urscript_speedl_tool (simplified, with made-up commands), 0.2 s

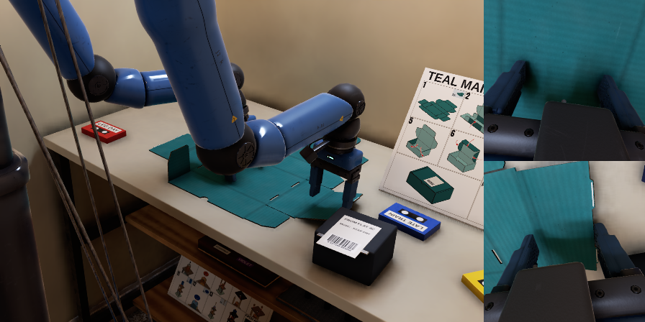R 203 641 1077, -3 100 4, 75 5 -66, 72. L 18 663 1243, 19 97 -17, -66 0 -75, 93. Base. Camera 680, 1 46 89, 100 -2 0

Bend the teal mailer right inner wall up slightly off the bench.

right: speedl(in_tool([-0.002, -0.041, -0.062, 0.00, 0.00, 0.00]), a=5)
right: rq_move(65)
left: speedl(in_tool([0.000, 0.000, 0.000, 0.00, 0.00, 0.00]), a=5)
left: rq_move(0)
set_base([0.000, 0.000, 0.00])
